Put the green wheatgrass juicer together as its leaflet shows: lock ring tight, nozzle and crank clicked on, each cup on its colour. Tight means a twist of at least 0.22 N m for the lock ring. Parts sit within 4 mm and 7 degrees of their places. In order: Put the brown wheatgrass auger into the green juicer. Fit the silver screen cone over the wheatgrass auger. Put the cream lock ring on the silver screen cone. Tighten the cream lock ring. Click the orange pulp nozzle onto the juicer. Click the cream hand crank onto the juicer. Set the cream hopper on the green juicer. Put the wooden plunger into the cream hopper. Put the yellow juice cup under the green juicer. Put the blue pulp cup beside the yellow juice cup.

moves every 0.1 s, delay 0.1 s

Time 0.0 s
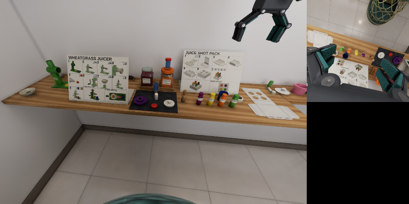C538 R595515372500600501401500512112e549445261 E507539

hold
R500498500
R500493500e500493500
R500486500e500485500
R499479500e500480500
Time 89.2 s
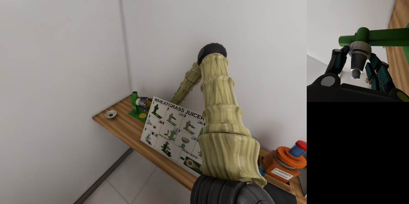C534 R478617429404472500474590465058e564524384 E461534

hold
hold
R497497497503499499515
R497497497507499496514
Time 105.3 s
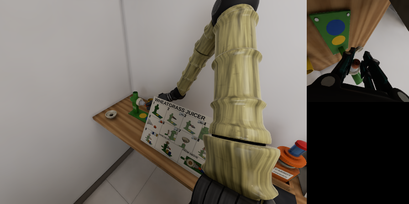C534 R494618420413550502458430442025e560485361 E461534

R492499504
R492499505
R493499504
R494499503
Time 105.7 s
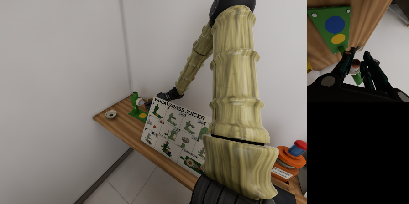C534 R492618422413550502458430442025e558485362 E461534

hold
hold
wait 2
R496499502
R497499501
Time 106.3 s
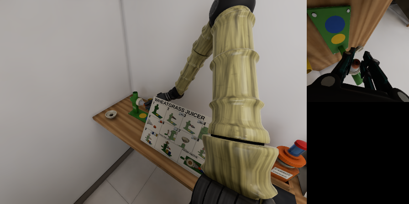C534 R491618422413550502458430442025e558485362 E461534

R498499500
R499499499
R500499498
hold
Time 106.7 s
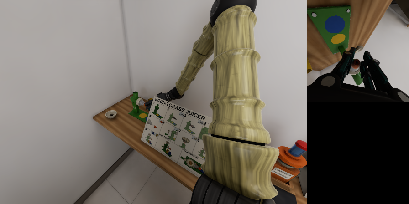C534 R492618422413550502458430442025e559485361 E461534

hold
hold
R500499499500500500518
R499499499
hold
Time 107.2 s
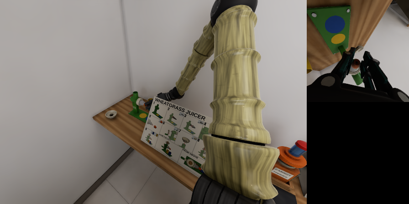C534 R492618422413550502458430443030e559485361 E461534

hold
hold
hold
R505497499
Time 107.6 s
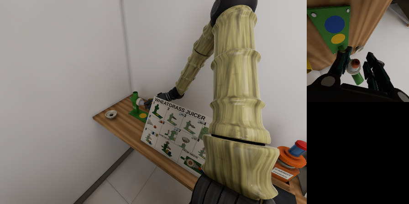C534 R492618422413550502458430443043e559485361 E461534

R511493499
R520486499e505490490
R525479499e505486485
R520467499e502480479
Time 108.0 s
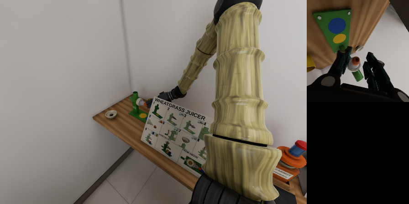C534 R497615421413550503458430443043e561483359 E461534

R511457500e497475474
R503451499e493473470
R498449496e490473468
R494450493e490473466
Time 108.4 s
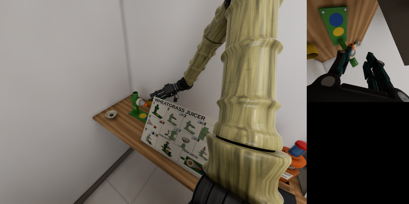C534 R503597421413550503458430443043e560472347 E461534

R491451489e490474465
R488454483e489476463
R484455479e489476461
R481457475e489478459
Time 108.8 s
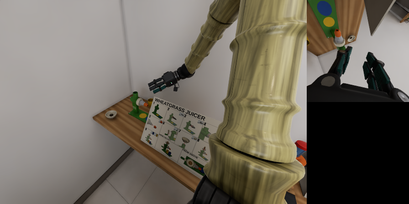C534 R500576417413550503458430443043e555460331 E461534

R480459473e487479458
R481464474e476482460
R483470477e464485466
R487479484e468491476
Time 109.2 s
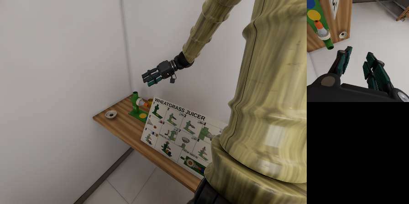C534 R492558406413550503458430442043e548451313 E461534

R492487491e480496486
R498495497500499501500e491499495
R500499500
hold
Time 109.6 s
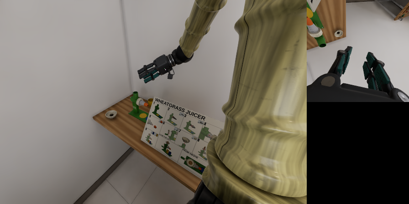C534 R488551401413550502458430442043e538448305 E461534

hold
hold
hold
B499500498
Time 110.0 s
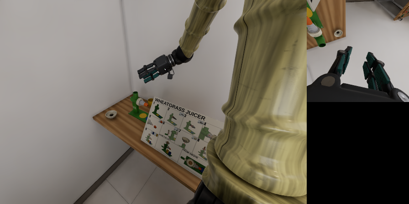C534 R488551401413549502459430442043e538448305 E461534

B498500493
B495500487
B492500480
R502499498 B490500472
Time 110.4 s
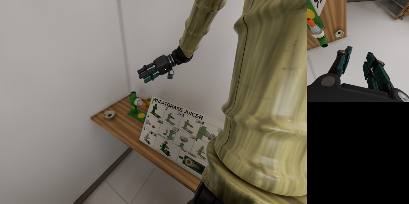C534 R488551401413550502459430442043e538448305 E461534

R502499499 B487500465
B484501459
R501499499 B482501452
B480501448
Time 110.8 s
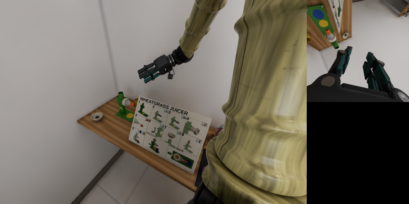C534 R488551401413550502459430442043e538448305 E461534

B478501443
R500500499 B476501437
R501499499 B474502432
B472502428
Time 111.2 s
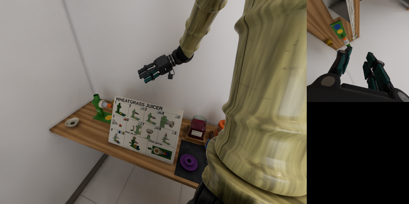C534 R489551401413550502459430442043e538448305 E461534

B471502427
B470502423
B470502421
R500500499 B469503419
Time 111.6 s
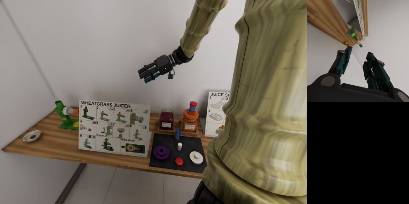C534 R489551401413549502459430442043e538448305 E461534

B468503417
B468503419
B469503419
B469503421
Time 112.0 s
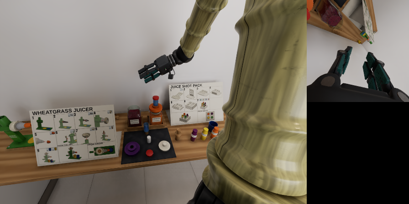C534 R489551401413549502459430442043e538448305 E461534

B470503423
B471502424
B472502427
B473502430
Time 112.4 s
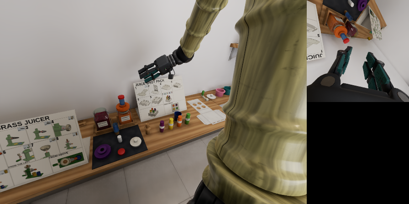C534 R489551401413549502459430442043e538448305 E461534

B474502434
B476502438
B478502443
B480502449
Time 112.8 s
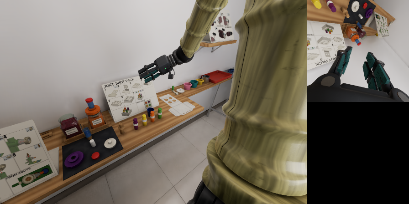C534 R489551401413549502459430442043e538448305 E461534

R497500499 B483501455
B485501461
B487501465
B490501472
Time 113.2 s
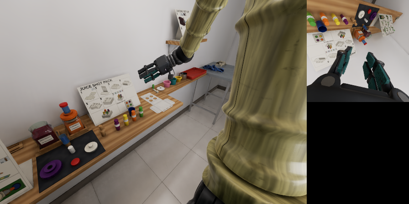C534 R488551401413549502459430442043e538448305 E461534

R499500500 B493501479
B495501486
R497500500 B498501493
hold
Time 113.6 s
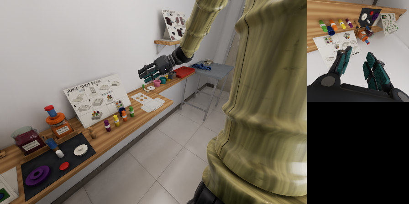C534 R488551401413549502459430442043e538448305 E461534

R498500500
hold
hold
hold
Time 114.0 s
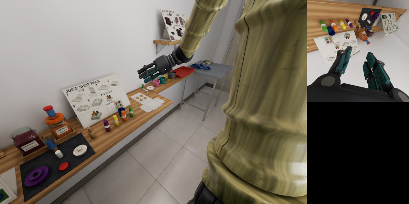C534 R488551400413549502459430442043e538448305 E461534

hold
R499502503499501501500e494501504 B500500500
R500504506497503502500e487503509
R500509512494505503500e481507517
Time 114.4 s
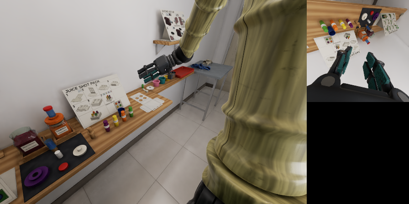C534 R488551401413549502459429443043e537448306 E461534

R500513518491507505500e476511526
R500517523489508506500e470515533
R501519527488510507500e468519537
R501520528487511508500e483519536
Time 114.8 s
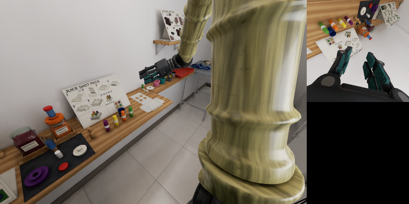C534 R488557409410543505459420457043e526453316 E461534

R502520527487511508500e502517534
R503519526487511508500e510515532
R502519527487511508500e512516531
R500520527487511507500e512517529
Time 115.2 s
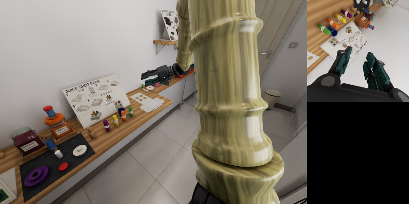C534 R489566421407534512464409480043e523461331 E461534

R501520527487511507500e511517527
R502519527487511508500e511517527
R502519527487511508500e511517525
R501519527487511507500e510518524
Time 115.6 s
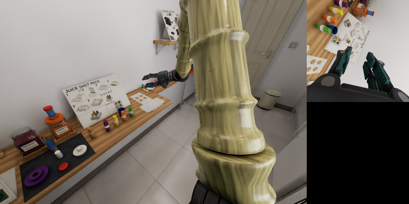C534 R490575433406526520474404505043e528468344 E461534

R501520527487511507500e509518522
R501519527488511507500
R501520527487511507500e520517520
R502519527487511507500e522517519
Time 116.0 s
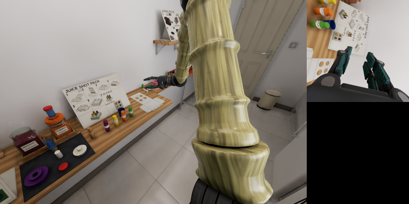C534 R491583446407521531487405527043e533477355 E461534

R503519527487511508500e514518519
R501519527487512508500
R500519527487512507500
R501519526487511507500
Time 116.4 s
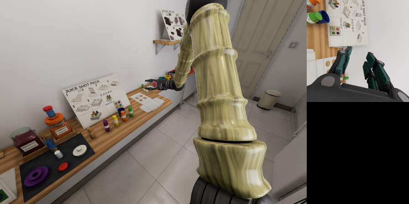C534 R492592458411517542505412547043e539485363 E461534

R502519526487511507500
R501519527487511507500
R501519527487511507500e502519514
R501519527487511508500e501518513
